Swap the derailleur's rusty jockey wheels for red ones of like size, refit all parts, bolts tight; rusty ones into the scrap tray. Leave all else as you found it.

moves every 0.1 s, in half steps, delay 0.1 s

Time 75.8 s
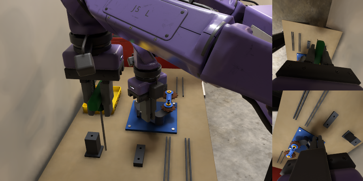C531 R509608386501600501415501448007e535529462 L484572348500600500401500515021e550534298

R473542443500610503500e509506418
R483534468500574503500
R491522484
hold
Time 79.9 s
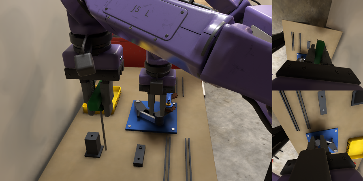C531 R518607397499600500401499515020e543517466 L484572348500600500401500515021e550534298

R554482577e540482580
R534496549e525492547
Re512496523
hold
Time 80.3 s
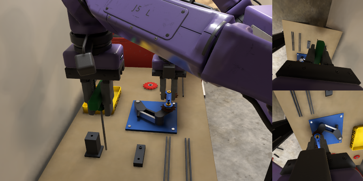C531 R526604409499600500401500515020e550512480 L484572348500600500401500515021e550534298

hold
hold
hold
R500510500
R500518500500498500500
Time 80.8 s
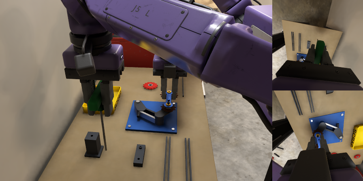C531 R526604409500600500401500515020e551512481 L484572348500600500401500515021e550534298

R500526500
R501528502 L500500500
R501524502
R501516502
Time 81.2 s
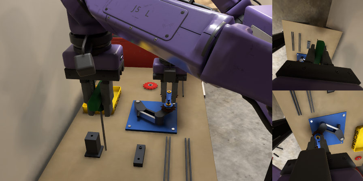C531 R526607409500600500401500515020e550513480 L484572348500600500401500515021e550534298

R500510500
hold
hold
R500500500500500500480
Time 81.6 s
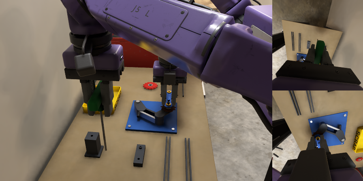C531 R526609409500600500401500515020e549513479 L484572348500600500401500515021e550534298

hold
hold
hold
hold
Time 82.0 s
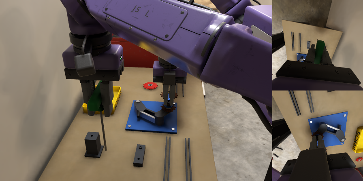C531 R526609409500600500401500515007e549513479 L484572348500600500401500515021e550534298

hold
R500498500500458500500
R500498500500414500500
R500498500499376498500e467554539
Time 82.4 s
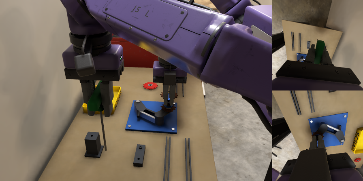C531 R526609409500600501400500506007e549514479 L484572348500600500401500515021e550534298

R500498500499358498500
R500498500499352498500
R500498500498352501500e469564535
R500498500498352501500
